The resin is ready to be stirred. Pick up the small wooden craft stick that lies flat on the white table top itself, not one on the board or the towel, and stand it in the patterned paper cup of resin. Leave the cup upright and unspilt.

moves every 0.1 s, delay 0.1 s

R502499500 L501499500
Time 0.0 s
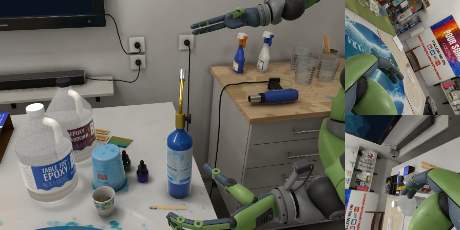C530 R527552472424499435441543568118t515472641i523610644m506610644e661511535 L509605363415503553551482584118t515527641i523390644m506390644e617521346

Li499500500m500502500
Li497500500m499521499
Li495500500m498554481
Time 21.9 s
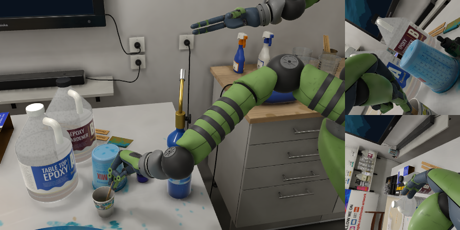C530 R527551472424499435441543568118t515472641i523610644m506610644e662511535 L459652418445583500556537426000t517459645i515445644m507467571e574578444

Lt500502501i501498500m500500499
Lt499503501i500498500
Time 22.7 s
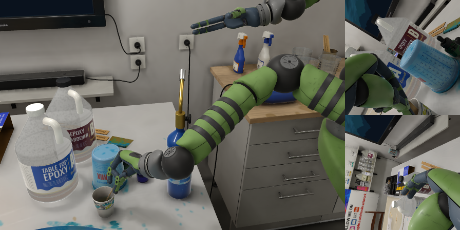C530 R527551472424499435441543568118t515472641i523610644m506610644e662511535 L459652418445583500556537426002t517472647i515440644m506469576e574578444

L505489499i500492500m501499503
L507482499i500497500m501499502
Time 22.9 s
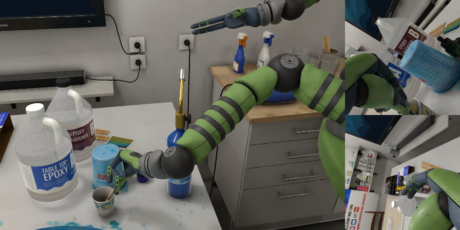C530 R527551472424499435441543568118t515472641i523610644m506610644e662511535 L459651418444583500556537426014t516480647i515434644m506467579e575576444

L509473497e508484502
L511466495i500501500e510480501
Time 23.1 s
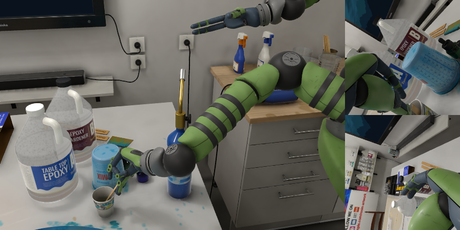C530 R527551472424499435441543568118t515472641i523610644m506610644e662511535 L460648418444583500556537426017t517483647i515432644m506468579e577573445

L512461492t499503499m500498502e511477500
L512458491e511475497
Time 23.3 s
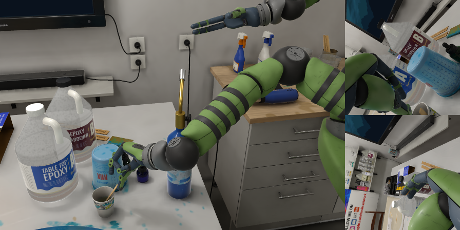C530 R527552472424499435441543568118t515472641i523610644m506610644e662511535 L462642417444583500556537426017t517483647i515433644m506468579e579569445

L511459489e510476496
L509463488m500499502e508479494
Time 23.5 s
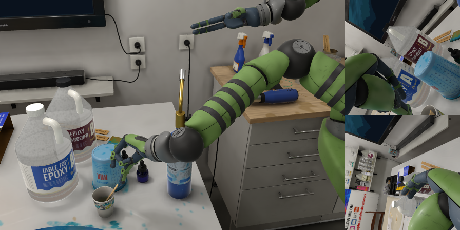C530 R527551472424499435441543568118t515472641i523610644m506610644e662511535 L464634415444583500556537426017t517483647i515433644m506467580e581565444

L507470490e506483494
L505479492e503489495
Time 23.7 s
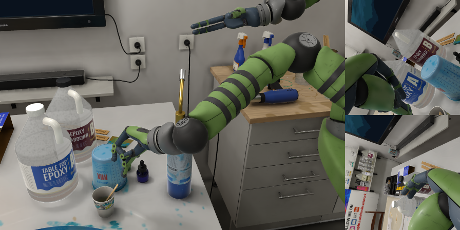C530 R527552472424499435441543568118t515472641i523610644m506610644e662511535 L466626413444583500556537426018t517483647i515433644m506467581e582561443

L503488495
hold
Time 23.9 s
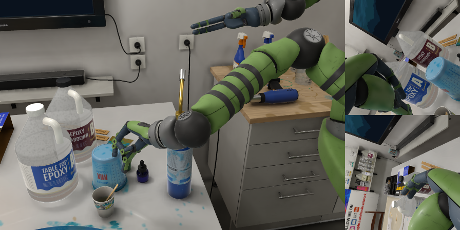C530 R527551472424499435441543568118t515472641i523610644m506610644e662511535 L466624412444583500556537426018t517483647i515433644m506467581e583559443

hold
hold
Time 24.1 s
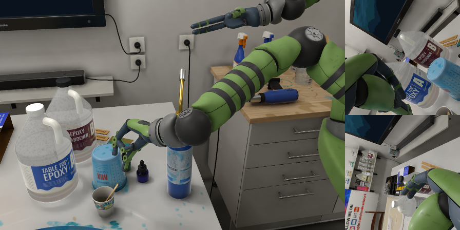C530 R527551472424499435441543568118t515472641i523610644m506610644e662511535 L466623412445583500556537426018t517483647i515433644m506467581e583559443

hold
Lt499503498
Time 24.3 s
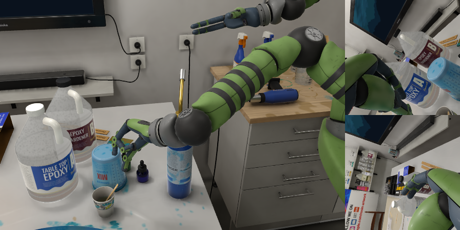C530 R527552472424499435441543568118t515472641i523610644m506610644e662511535 L466623412445583500556537426018t517483647i515433644m506467581e583559443

hold
hold
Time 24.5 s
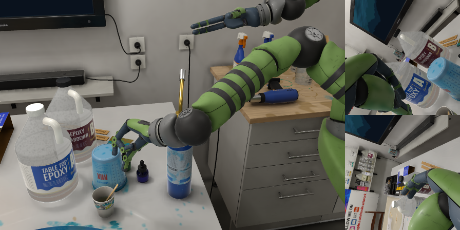C530 R527552472424499435441543568118t515472641i523610644m506610644e662511535 L466623412445583500556537426016t517482647i515433644m506467581e583559443

hold
hold
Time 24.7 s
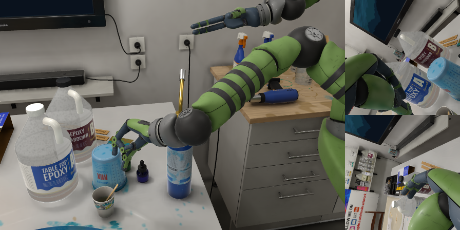C530 R527552472424499435441543568118t515472641i523610644m506610644e662511535 L466623412445583500556537426015t517480647i515433644m506467581e583559443

hold
hold
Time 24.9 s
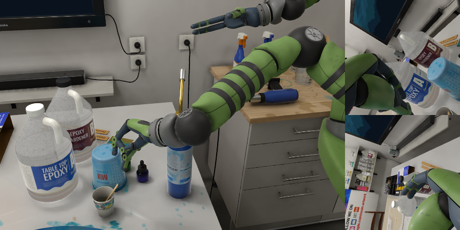C530 R527551472424499435441543568118t515472641i523610644m506610644e662511535 L466623412445583500556537426015t517480647i515433644m506467581e583559443

hold
hold
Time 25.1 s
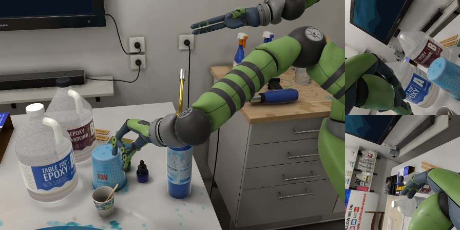C530 R527551472424499435441543568118t515472641i523610644m506610644e662511535 L466623412445583500556537426015t517480647i515433644m506467581e583559443

hold
hold
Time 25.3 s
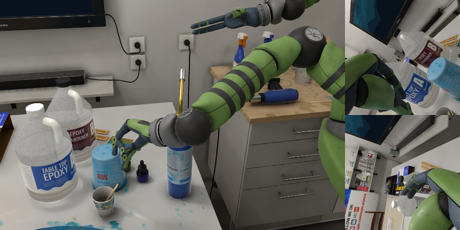C530 R527551472424499435441543568118t515472641i523610644m506610644e662511535 L466623412445583500556537426015t517480647i515433644m506467581e583559443

hold
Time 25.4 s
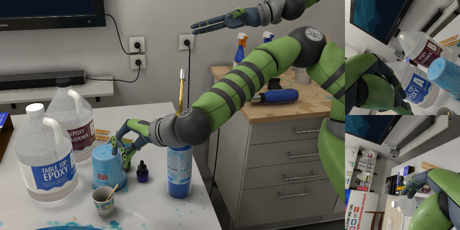C530 R527551472424499435441543568118t515472641i523610644m506610644e662511535 L466623412445583500556537426015t517480647i515433644m506467581e583559443

hold
hold
Lm500499501
done
